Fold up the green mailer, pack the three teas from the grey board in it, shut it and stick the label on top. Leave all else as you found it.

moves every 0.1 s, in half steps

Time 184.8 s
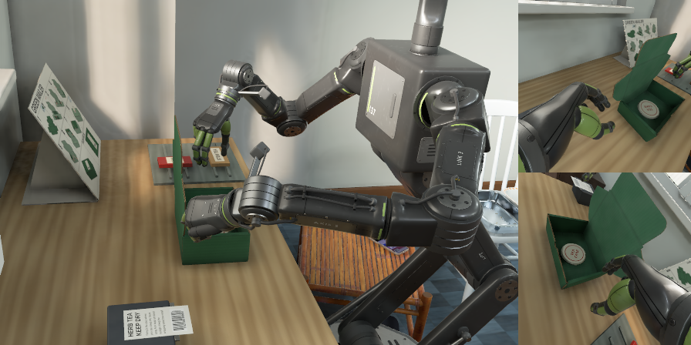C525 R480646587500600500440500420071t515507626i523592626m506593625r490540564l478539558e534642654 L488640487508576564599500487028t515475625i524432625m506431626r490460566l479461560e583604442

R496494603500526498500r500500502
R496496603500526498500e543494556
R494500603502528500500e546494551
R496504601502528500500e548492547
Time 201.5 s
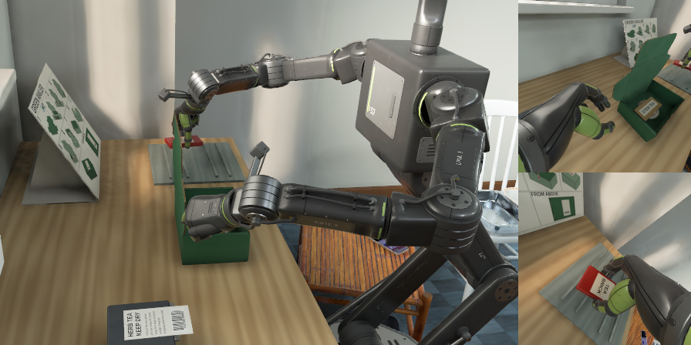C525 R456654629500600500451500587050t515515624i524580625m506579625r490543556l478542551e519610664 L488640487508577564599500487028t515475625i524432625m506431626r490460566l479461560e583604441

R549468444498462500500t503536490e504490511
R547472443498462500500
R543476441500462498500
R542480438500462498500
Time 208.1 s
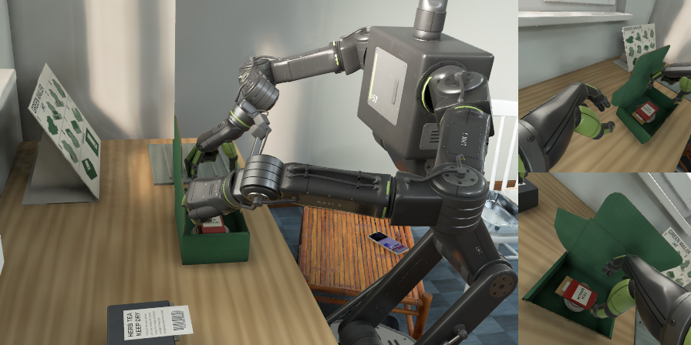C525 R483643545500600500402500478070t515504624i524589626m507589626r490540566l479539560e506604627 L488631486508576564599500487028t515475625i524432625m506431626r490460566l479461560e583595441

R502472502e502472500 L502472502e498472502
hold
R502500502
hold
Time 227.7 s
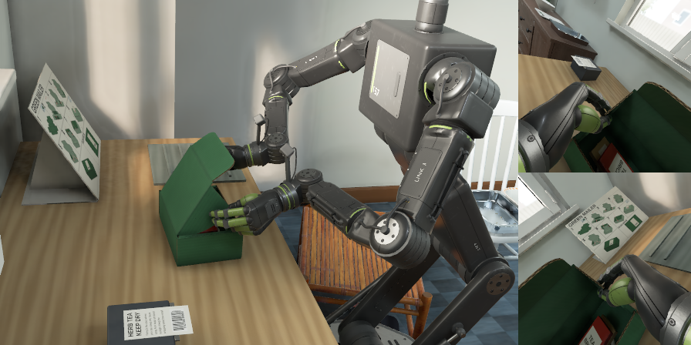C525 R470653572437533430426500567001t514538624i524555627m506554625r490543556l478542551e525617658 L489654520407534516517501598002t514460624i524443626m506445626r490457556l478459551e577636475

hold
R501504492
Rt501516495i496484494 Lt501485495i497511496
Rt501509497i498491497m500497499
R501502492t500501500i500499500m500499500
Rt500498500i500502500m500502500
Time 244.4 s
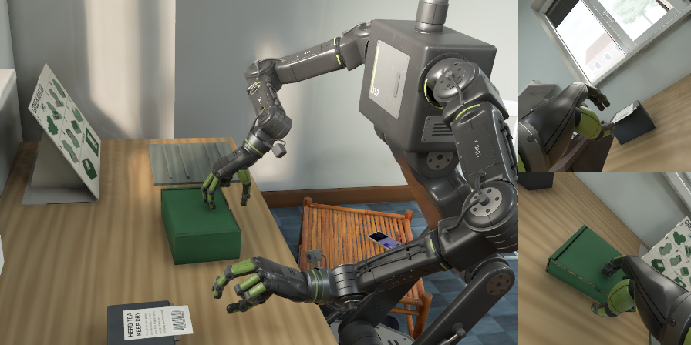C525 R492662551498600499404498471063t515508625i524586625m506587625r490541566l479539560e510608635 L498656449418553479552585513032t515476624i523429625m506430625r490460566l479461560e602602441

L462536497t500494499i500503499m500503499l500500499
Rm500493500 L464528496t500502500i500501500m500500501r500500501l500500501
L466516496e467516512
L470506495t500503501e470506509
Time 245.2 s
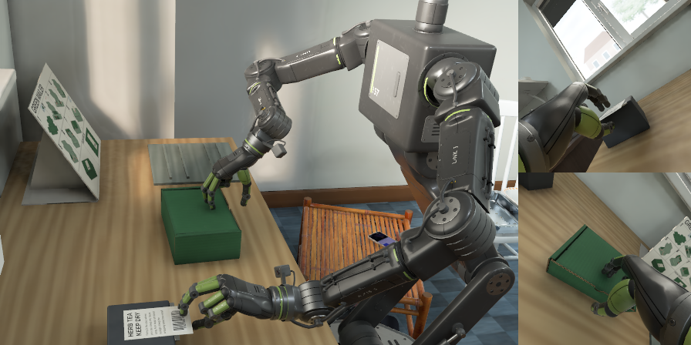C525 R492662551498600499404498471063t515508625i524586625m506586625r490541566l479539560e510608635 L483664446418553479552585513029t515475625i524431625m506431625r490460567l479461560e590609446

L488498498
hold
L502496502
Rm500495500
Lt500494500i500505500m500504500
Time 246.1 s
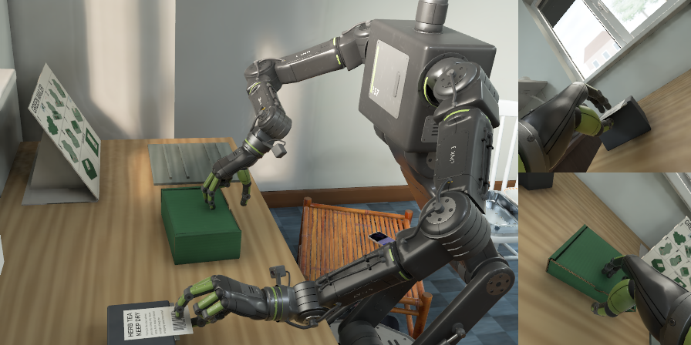C525 R492662551498600499404498471062t515508625i524586625m506585625r490541566l479539560e510608635 L481664446418553479552585513017t515469625i524437625m506436625r490460566l479461560e589610447

Lt500495500i500505500m500504500
Lt500495500i500505500m500505500
Rm500497501 Lt500495500i500505500m500504500
Ri500499500 Lt500495500i500505500m500505500
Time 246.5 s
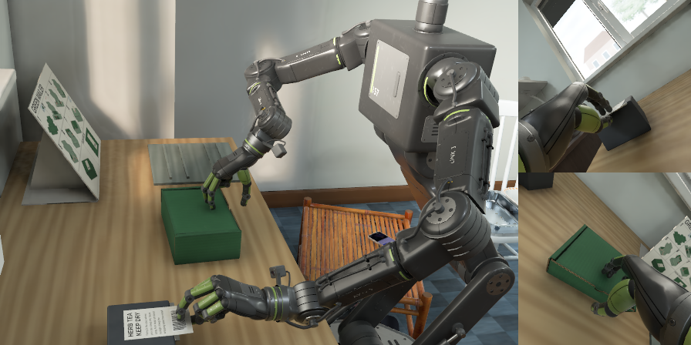C525 R492662551498600499404498471063t515508625i524586625m506585625r490541566l479539560e510608635 L481664446418553479552585513004t515462625i524444626m506442625r490460566l479461560e589610447

Lt500495500i500506500m500505500
Lt500495499i500501499m500505500
Lt500497499m500503500
Lt501481493i497510496m499507496r500500499l500500498
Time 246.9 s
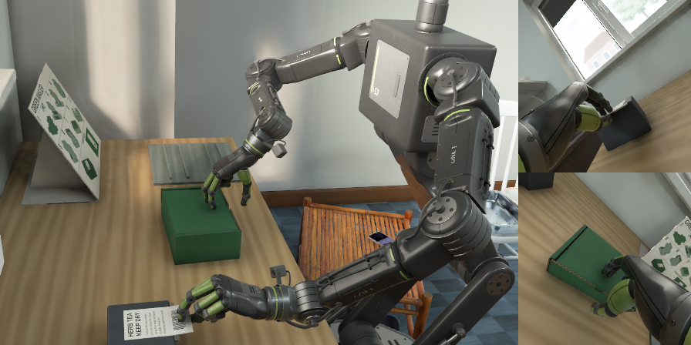C525 R492662551498600499404498471062t515508625i524585625m506585625r490541566l479539560e510608635 L481664446418553479551585513001t515461625i524445625m506445626r490460566l479461560e589610447

Lt504467483i495518492m499514491r500500497
Rm500497501 Lt506457474i494524489m498520487l501500497
Lt506460475i496524488m498521487r500500497
Lm496521487r500500497l501499497
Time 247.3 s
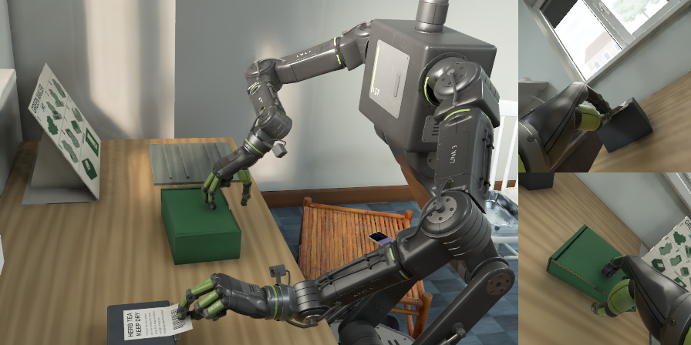C525 R492662551498600499404498471062t515508625i524585625m506585625r490541566l479539560e510608635 L481663446417552479551585513000t516456624i522446626m507446625r490460563l479461557e589610447

Lt505462476r500500497
Li494522489r500500497l500500498
R505504505t500504500i500495500m500493500 L501504504r500500497l500500498
R505486505m500494500 L501496504
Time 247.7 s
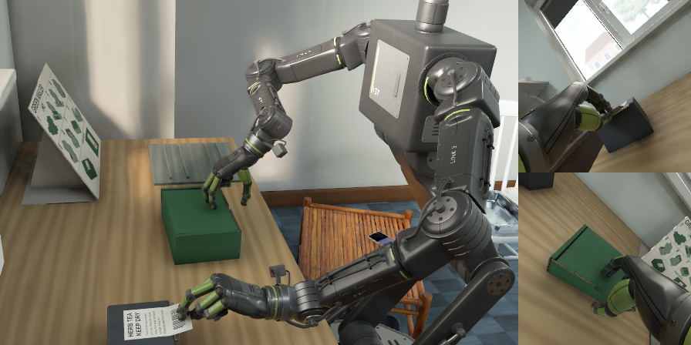C525 R493662551499600500404499471058t515510625i524583625m506583626r490541566l479539560e510608635 L481663446417552479551585513000t517457624i525447626m507446625r490460559l479460554e589610446

R503468505t500504500i500495500m500495500 L501484506r500499498l500499498
R500460502t500504500i500495500m500495500 L501474506
R501466504500496500500t500504500i500495500m500495500 L503464507
R496474509500490502500i500495500m500495500 L501458504m498518488r499499499l500499499
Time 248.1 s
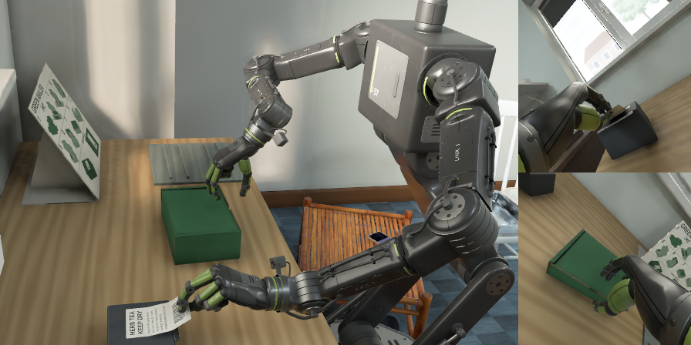C525 R493655552499600500405499469047t515514625i523576625m506576625r490541566l479539560e509605636 L481658446418553479552585513000t517456624i525448625m507447624r490459558l479459552e591607445

R491482515497484504500t500504500i500495500m500495500 L496456501
R486484520495478503500t500504500i500495500m500495500 L486458498
R483486525495472503500t500505500i500495500m500495500e505474552 L478454496t504462476r500499499l500499499
R481488527495466505500t500505500i500496500m500495500e508470556 L480446496
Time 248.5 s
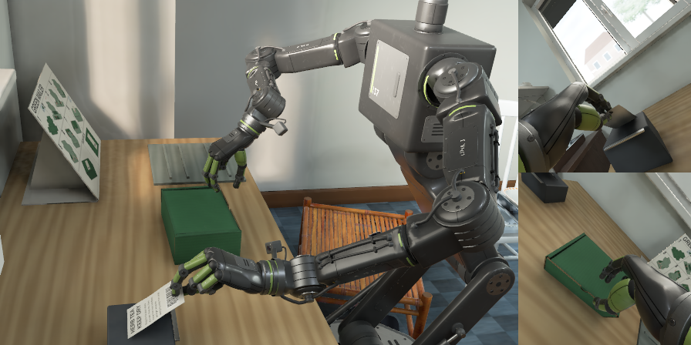C525 R490652555497600497411496455038t515518625i523571625m506571625r490541566l479539560e510601645 L478650445418553479552585513000t517456624i525448625m506447624r490459557l478458552e592603443

R481490529495464505500t500505500i500496500m500495500 L486440500
R478490531495464505500t500505500i500496500m500495500 L490436498
R479494529495464505500t500506500i500496500m500495500 L493438503
R479494529493464505500t500506500i500495500m500495500 L499456516
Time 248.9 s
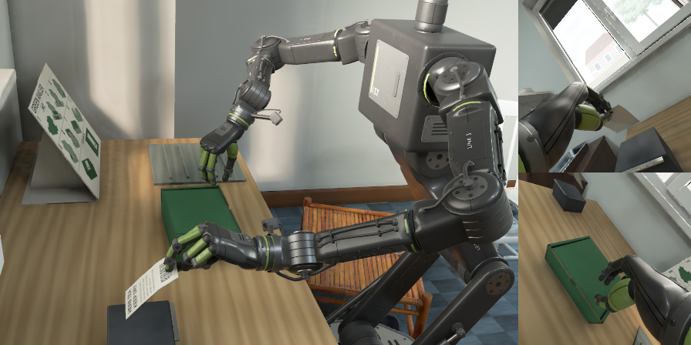C525 R485651561494600493427491433026t515524625i523566625m506565626r490541566l479539560e513595657 L475637445418553479552585513000t517456624i525448625m506447624r490458556l478458551e593598441

R479494529493464505500t500506500i500495500m500495500 L504476535
R477496528495464505500t500506500i500495500m500494500 L507486562500498500500e492498501
R477496526495464505500t500506500i500495500m500494500 L509488585e481504505
R477496526493464505500t500506500i500495500m500494500 L511490599500498498500
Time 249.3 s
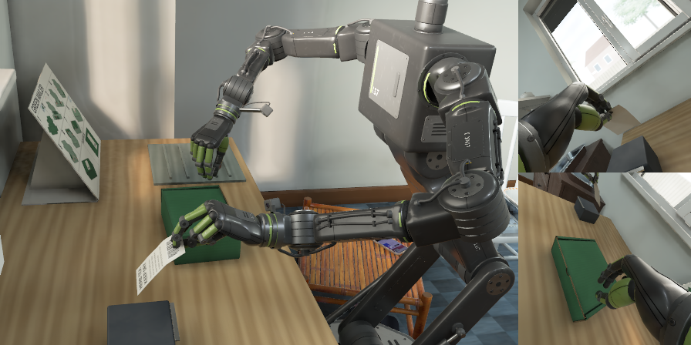C525 R479650567493599487451486414011t515533625i524559625m506557626r490541566l479539560e516589664 L477633460418554478552584514000t517456624i525448625m506447624r490458556l478458551e592597441

R477496524493464505500t500506500i500495500m500494500e498458510 L512494606
R476498522493466505500t499506500i500495500m500494500e496470501 L512496606t503462477r500499500
R472498519493468505500t499506500i500495500e500506498 L510496603500498498500
R473502515493466503500t500506500i500495500e505536497 L508494605
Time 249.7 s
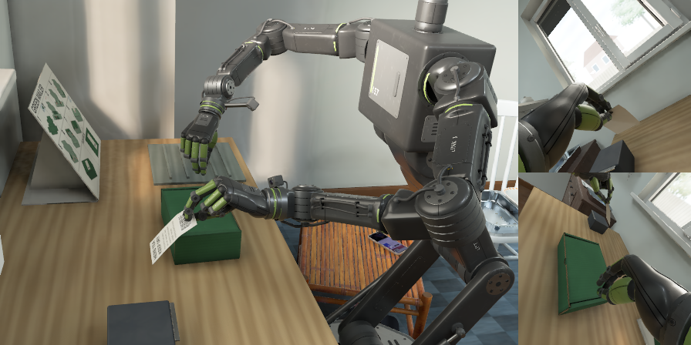C525 R473650571494598481474480406000t515539625i524553626m506551626r490541566l479539560e516585666 L479632482420555477553584515000t516456624i525448625m506447624r490457556l478458551e585603444

R475504516494464501500t501510496i499495498m500496497l500500499 L507496607
R475504514492464501500t503524489i497488495m499489493r500500497l500500498 L508498603500500498500
R474502512492464501500t503528486i497487494m499487492l500500497 L507498599
R472504511492464501500t502521491i498490496m499490495r500500497l501500497 L503500594500498500500
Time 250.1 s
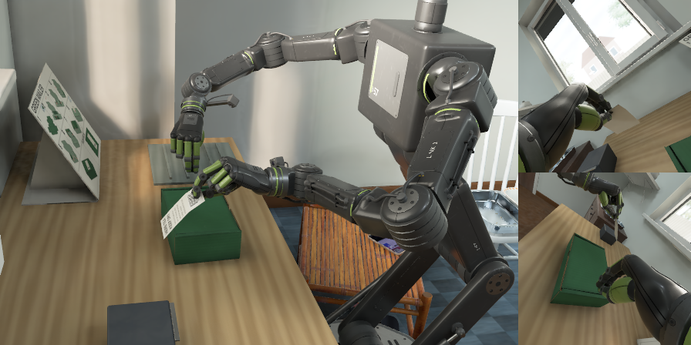C525 R467651574500597475500475403000t515546623i525550625m505548624r490541563l479539557e516594662 L480632504420556477554583515000t516456624i525448625m506447624r490457556l478458551e574611453

R468506510492464501500t501511496i498495498m499495498r500500497 L504502590500498500500e445534557
R468510510492464499500t500500499i498500500m500501501r500500497l501501498 L502504590
R470510507494466499500t499499500i499500500m498502501r500500497l500500498 L502504590500500498500
R483506503496478501500t500500499l500500498 L503508586
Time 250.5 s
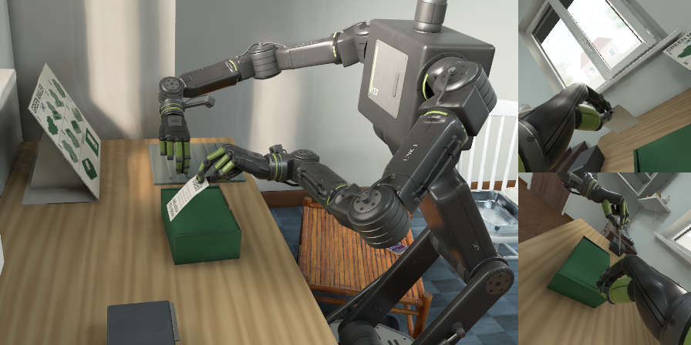C525 R461653576507595470521469407000t516544623i524552626m505549625r490541560l479540555e511599649 L480634522421557476554582516000t516456624i525448625m506447624r490457556l478458551e564619466

R496498501m500501500r499501499l499501499 L503508584
R502498502l500501500 L503510586500498500500e462526575
L501512586e464520577
Rr500500501 L497512583e470520576
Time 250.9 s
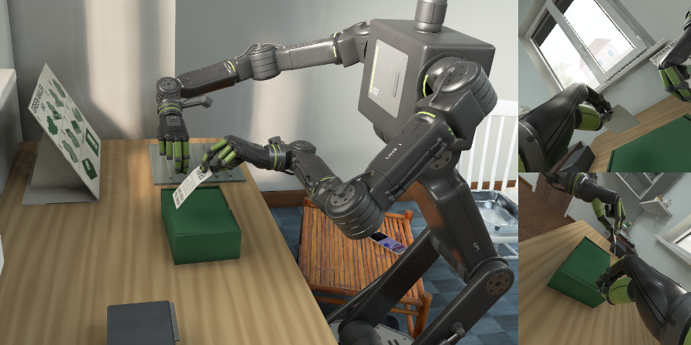C525 R460654576507595469525469408000t516543623i524552626m505549625r490541560l479541554e510600647 L480637543421557476554582516000t516456624i525448625m506447624r490457556l478458551e556625482

L497514575e479518571
Ri499498499 L499508549
hold
hold
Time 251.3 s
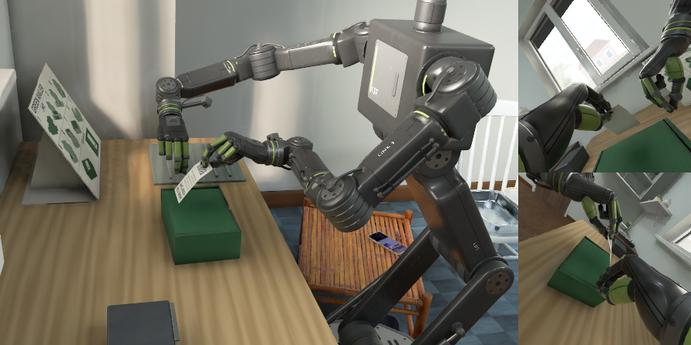C525 R460654576507595470525469408000t516543623i524552625m505549625r490541560l479541554e510599647 L480638551422557475555582516000t516456624i525448625m506447624r490457556l478458551e553628493

Lt502463477
hold
hold
L502500498
L503500496
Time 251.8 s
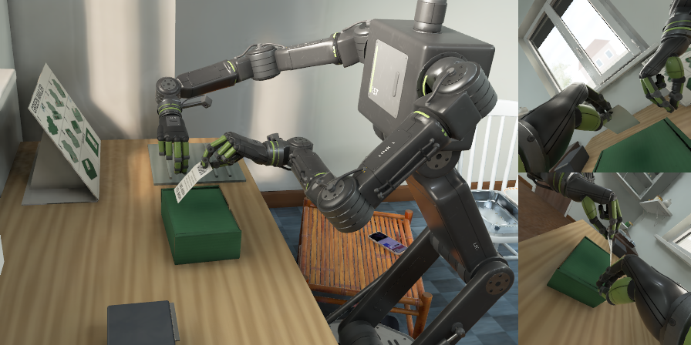C525 R460654576507595470525469408000t516543623i524552625m505549625r490541560l479541554e510599647 L480638551421557476555582516000t516456624i525448625m506447624r490457556l478458551e553628492

hold
hold
hold
Rm500499500 L496514501
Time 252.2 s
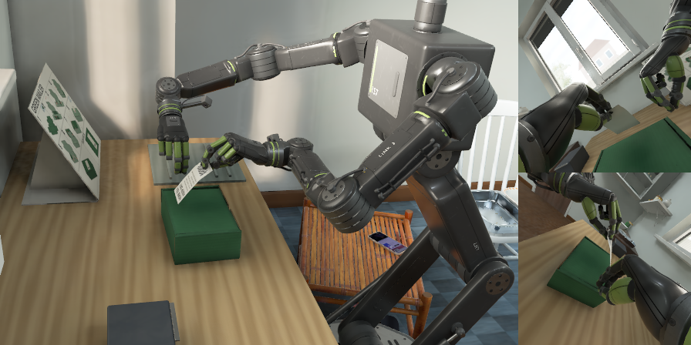C525 R460654576507595470525469408000t516543623i524552625m505549625r490541560l479541554e510599647 L480639551421557476555582516000t516456624i525448625m506447624r490457556l478458551e554628492

L489528504
L497538506500500498500
L511540504
L521544506503500496500
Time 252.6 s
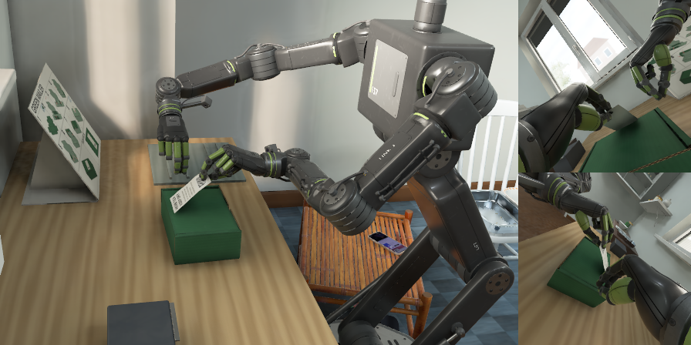C525 R460654576507595470525469408000t516543623i524552625m505548625r490541560l479541554e510599647 L480648552422558476556581517000t516456624i525448625m506447624r490457556l478458551e555631495

L525544507503500496500e511514508
L524540504501500494500
R503498494 L520534504501500492500
R508500469 L516528503504500491500
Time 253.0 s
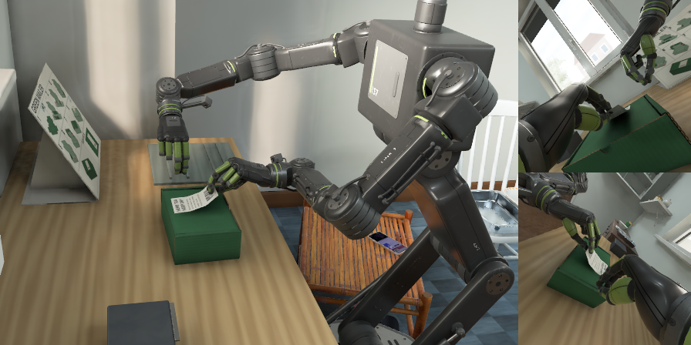C525 R460654575507595470525469408000t516543623i524552625m505548625r490541560l479541554e510600647 L484657554425562477560578518000t516456624i525448625m506447624r490457556l478458551e558634496

R514504444e491502470 L514522502504500491500
R518506432e488502463 L508510499503500492500
R518506434
R520510436 L504498499
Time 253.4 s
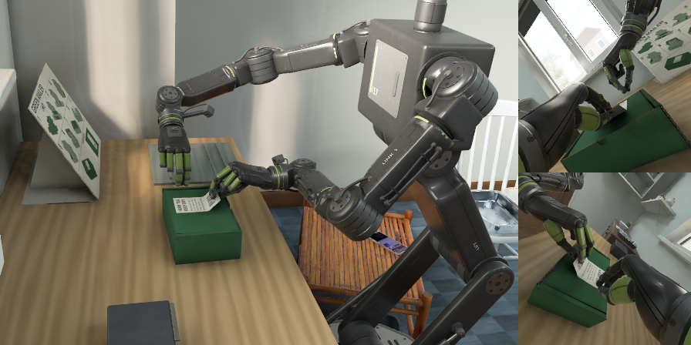C525 R463656561508595470525469408000t516543623i524552625m505548625r490541560l479541554e508600640 L485659554428566478563575519000t516456624i525448625m506447624r490457556l478458551e559635496

R523510439
R525512441
R522516445
R515518462
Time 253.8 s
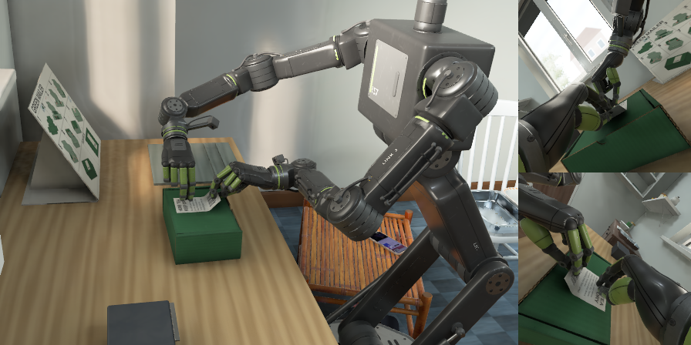C525 R467660549508595470525469408000t516543623i524552625m505548625r490541560l479541554e508603634 L485659554428566478563575519000t516456624i525448625m506447624r490457556l478458551e559635496

R509518481
R505520493
R505522497
R505522497t501515494i498491497m500493496l500499501
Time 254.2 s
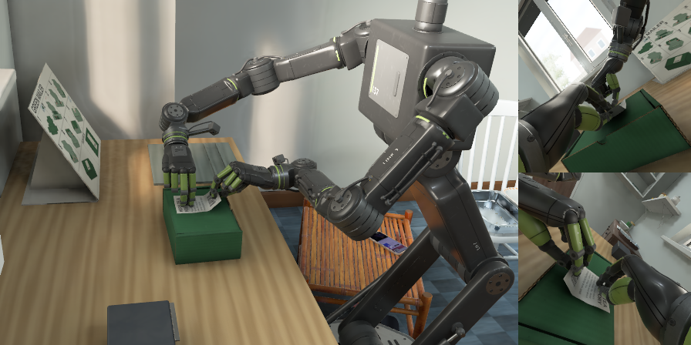C525 R468662548507595469525468408000t517545622i524553625m505549624r490541560l479541554e509605631 L486659554428566478563575519000t516456624i525448625m506447624r490457556l478458551e559635496

Rt503529484i495483492m499486491l500499500
R504520499t505536477i494479489m498482488r500501498l500500498
Rt505534478m498484490
Rt505532479i493481490r500501497l501501498 Lt501471485i495517492m499515491
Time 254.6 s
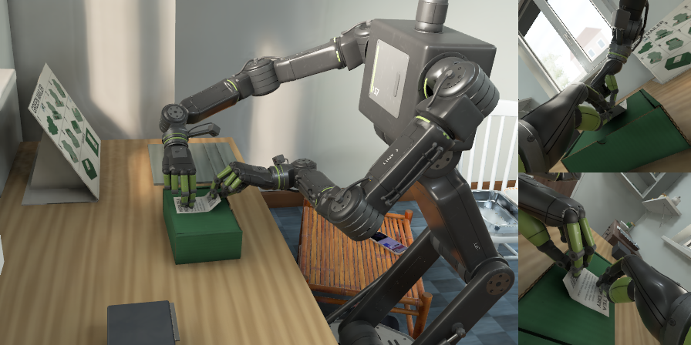C525 R468662547507595469525468409000t516550621i524551625m506545621r490542559l478540553e509606630 L485659554428566478563575519000t516456624i525448625m506447624r490457556l478458551e559635496

Rl500501498 Lt500490496i498506498m500505497
Rr500501498 Lt500501500i501499500m500499500
Rl500501499 Lt501503500i504497500m501497500
Lt500505500i502495500m500495500
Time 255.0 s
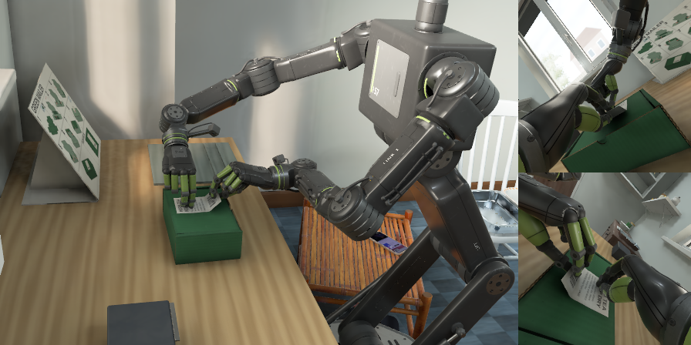C525 R468662547507595469525468409000t516550621i524551625m506545621r490543556l478542551e509606630 L486659554428566478563575519000t516459624i524445625m506445624r490457556l478458551e559635496

Lt500512499i501489499m500489500r500501502l501502503
Rt503525484i495484492m498489494r500501498l500501498 Lt499514500i500492500m500493501r500502506l501503504
Rt501518490i497488495m499493497 Lt499512500i499495500r500501504l500501503
Rt500510494i498492497m499497499r500501498 Lt498508500r500501503l500501502
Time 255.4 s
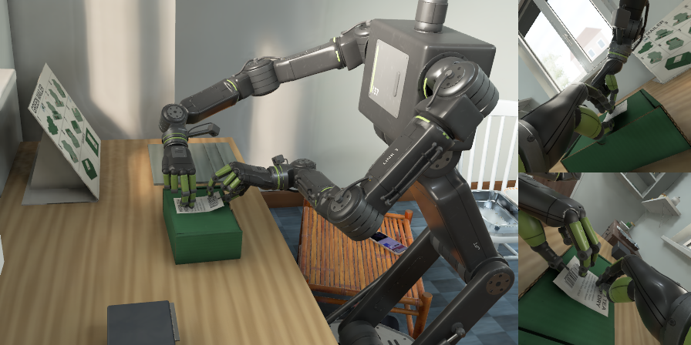C525 R467662547507595469525468409000t518550621i526551625m507545621r490544555l478543549e509606630 L485659554428566478563575519020t516472624i524437625m506437625r490459561l478460555e559635496

Rt498502498i498496499m498501502r499501498l500501498 L508498501r500500502l500500502
Rt496494501i499501501m498504504l500501499 L513498504t498503500
Rt497494501r500499501l501499502 L519498505r500500502l500500502
Rr500499504l501498504 L523496508t498502501r500500502
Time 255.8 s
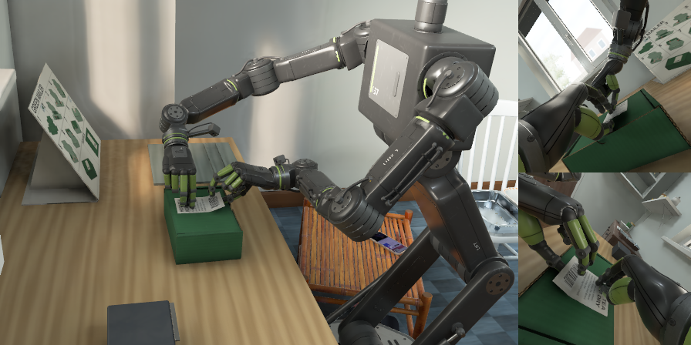C525 R468662547507595469525468409000t516547621i526553626m505545621r490543554l478543549e509606630 L487659554428565478562576519021t515472624i524437625m506437625r490459563l478460557e560635496

Rt500511495i497492497m499498500r500498505l501497505 L525496509r500500502l500500502
Rt502526486i494484492m499491496 L527494509t499501501r500500502
Rt504533479i493480489m499488493r500500501l501500501 L528494511r500500502
Rt504530480m499489493r500501498l500501499 L528492511t499500500l501500501
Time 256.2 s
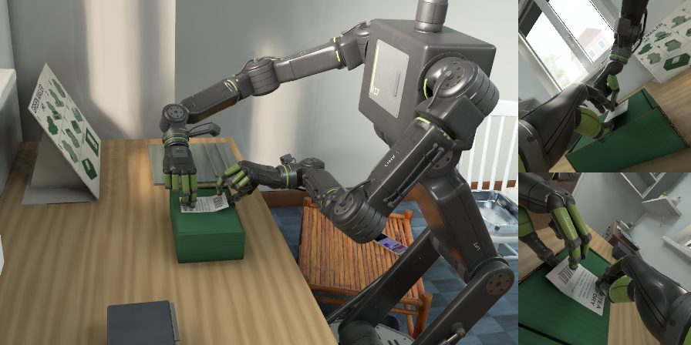C525 R468662547508595469525468409000t516554619i525551625m505540619r490542559l478541553e509606630 L491659556428566478563575519021t514473625i524437625m506437625r490459565l478460559e561636497

Rt503527482l500501498 L521494508t500498500
Rt504526482m499493495r500501498 Lt501497500
Ri494480489 Lr500501500l500501501
Rt505527482i494479489
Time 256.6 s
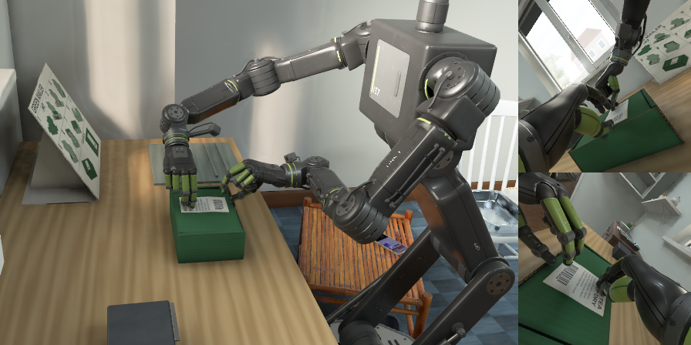C525 R468662547508595469525467409000t515555619i524551625m505539618r490543557l478541551e509606630 L493658556428566478563575519019t515470625i524437625m506437625r490460566l479461560e562637497

Rt505523485i495482491m499495497r500501498l500501499
Rt504516491i496486494m499498499l500501498
Rt503508496i498490497m499502501r500501498 L498498500
Rt501500500i498494498m499505502r500501498l500501498 L498500500
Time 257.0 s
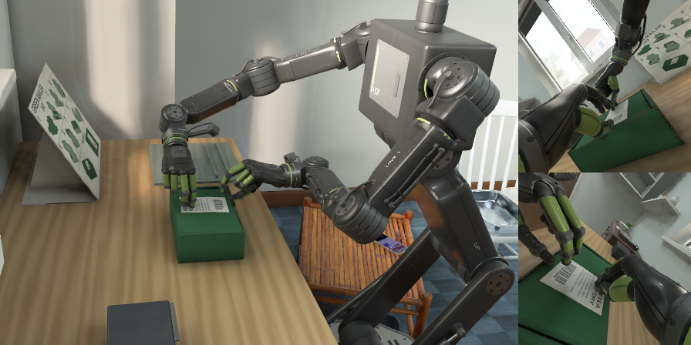C525 R468662547508595468524467409000t517555619i527550625m505542619r490544555l478542549e509606630 L493658556428566478563575519018t515470625i524437625m506437625r490460566l478461560e562637497

Rt499492503i497499500m499508503r499501498
Rt500488505i499501501m500509504r499500500l500500501
Rt500489504r500499503l501498503
Rr500498504l501498504
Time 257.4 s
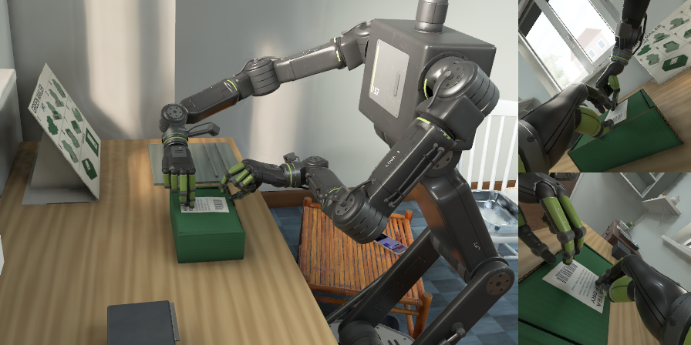C525 R468662547508595469524468409000t516551620i526552626m505544619r490543556l478542551e509606630 L493658557428566478563575519018t515470625i524437625m506437625r490460566l478461560e562637497

R504506499502500500500t499491503r500498504l501498504e498496502 L514492490500502500500t500511500i500489500m500488500
R504490499500500500500r500499503l501499503e497490508 L537480476500504502500t500519500i500481500m500481500
R511480504500502502500i500501500 L551472462500506502500
R526480515500506502500t498491502r500500501 L552472457500508502500
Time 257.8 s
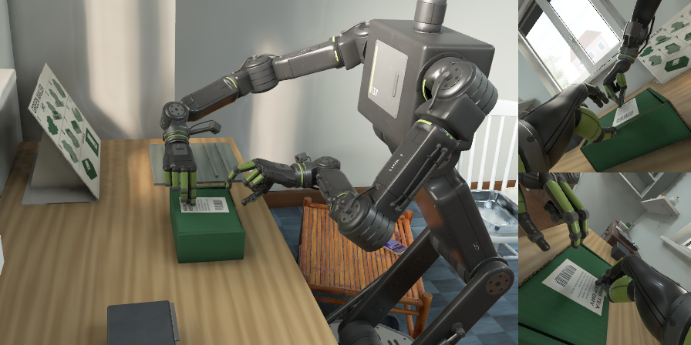C525 R469660548507595468524468408000t516551620i527552626m505544619r490542560l478540554e508604633 L500654551427565481563576517053t515487625i524419625m506419626r490460566l478461560e564636490

R538490525502508500500 L543474451500508502500
R542496528502508500500t498490502i501501500 L530474444499506504500
R535508520502506500500 L520476434499506504500
R523528510m499508505 L515478428499506504500
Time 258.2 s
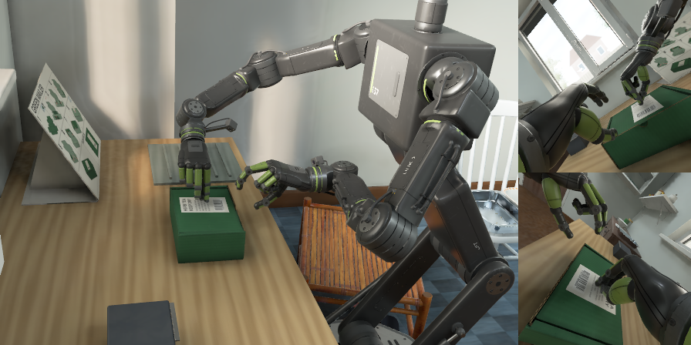C525 R476660553505595469519469407000t516550619i527551626m505543619r490542560l478540554e511604645 L506650540425564484562577513056t515489625i524418625m506418625r490460566l478461560e571632475

R514530500t497491503 L508478422499504504500
Ri501503501 L501478415499504506500e532448422
R508504501t497492502l500500501e498496502 L494480410499504506500e536438421
R510488502i502505501e497486508 L487482404499506506500e544432425
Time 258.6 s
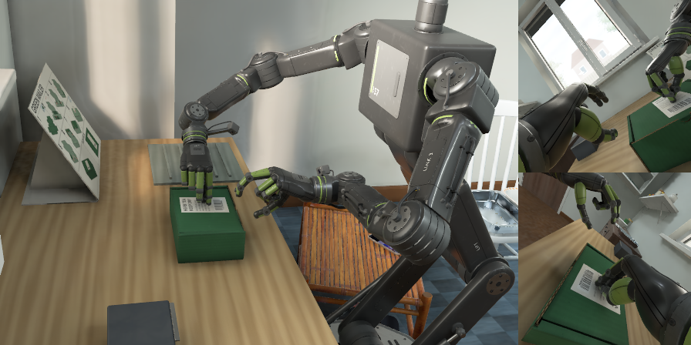C525 R477662553505595469519469407000t516549620i527551626m505544620r490542560l478540554e512605645 L506645522422561486560579510056t515489625i524418625m506418625r490460566l478461560e578621458

R518480503m499508504e499484516 L481484403499504506500e547432433
R525482507l501500500 L479484403499504506500
R533492510t497494501i501502500 L483486424
R537498509 L492492466500500502500
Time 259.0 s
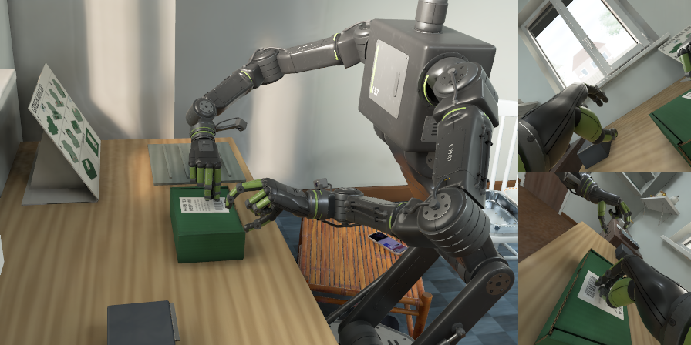C525 R483660554505595470519469407000t514541621i526550626m504551624r490542560l479540555e512603650 L501642501419558488557582508056t515489625i524418625m506418625r490460566l478461560e588608446

R531510510t499505498i500499500m500497499r500499501 L499496494
R517526505t502522490i497491497m500490495
R508528503t500492502i500503501m501502501r500499506l500499505
R504516503t499489503i500504501
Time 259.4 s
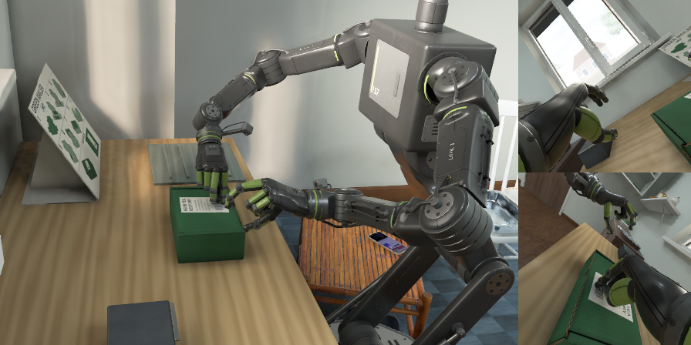C525 R486663555505595469519468407000t514546619i526548625m503549622r490540564l479539557e514604652 L501642501419558488557582508056t515489625i524418625m506418625r490460566l478461560e588607446

hold
Rt499490504m501503502
Ri500502501m501501502
Ri499501501m501506502
Rt499492504m501505502
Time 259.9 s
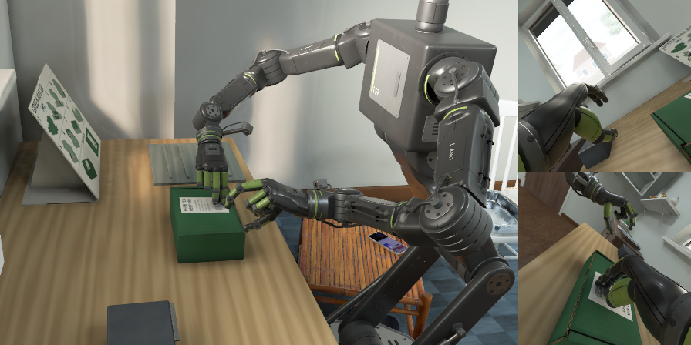C525 R486663555505595469519468407000t515544620i526552626m505551623r490541566l478539560e514604652 L501642501419558488557582508056t515489625i524418625m506418625r490460566l478461560e588608446

R504504503t499477504i499517499m501520501
R501482504t500460503i500528499m501532500
R497464508t501452502i500526500m500527500e494474511
R496454513t501459498i499518499m500515500 L502498502
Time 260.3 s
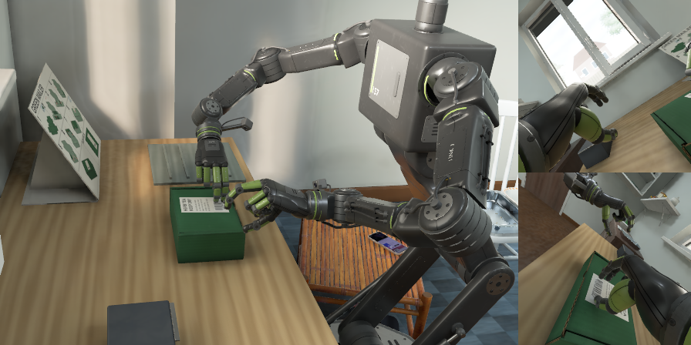C525 R486659555506595470519469407051t515512624i525575626m506580625r490541566l478539560e514602653 L500642501419558488557582508056t515489625i524418625m506418625r490460566l478461560e588608446

R495452519500502500500t500485499m500503501
R493456529500504500500t500508501i499503499m500499501
R488458543500508500500t499516502
R482460558502512498500m500499500
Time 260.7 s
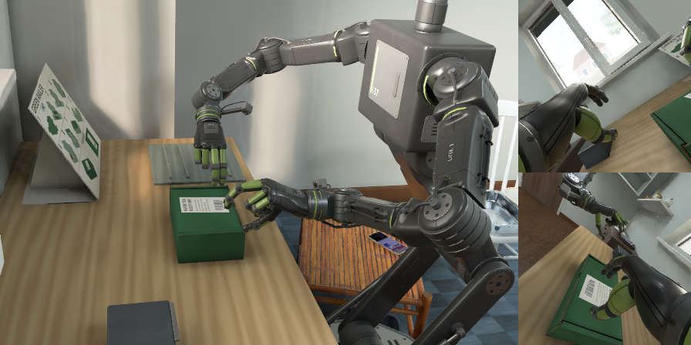C525 R484650562504595470516469406063t515505624i524583625m506583626r490541566l478539560e515596660 L501642501419558488557582508056t515489625i524418625m506418625r490460566l478461560e588608446

R475464573502514498500t500506500e523470551
R473466585502518500500e529466556
R471470592504520501500t500501500
R471474594504520499500
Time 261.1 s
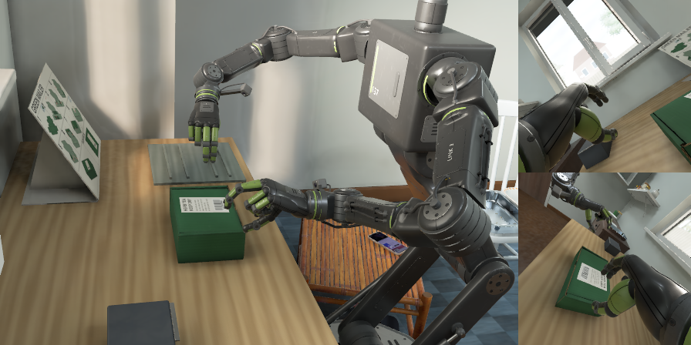C525 R477643579500596471503471404057t515511624i524583625m506583626r490541566l478539560e521590672 L500642501419558488557582508056t515489625i524418625m506418625r490460566l478461560e588608446

R471478594504520499500
R469480596504522501500
R476486575502516500500
R489492537
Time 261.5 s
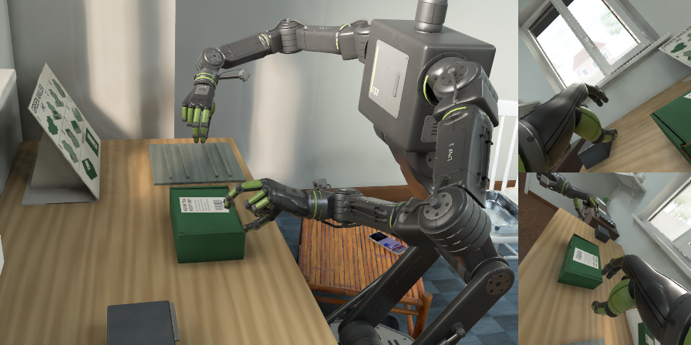C525 R471639599497596473489473404057t515511624i524583625m506582626r490541566l478539560e530587681 L501642502419558488557582508056t515489625i524418625m506418625r490460566l478461560e588608446

hold
R501498496502500500500
hold
hold
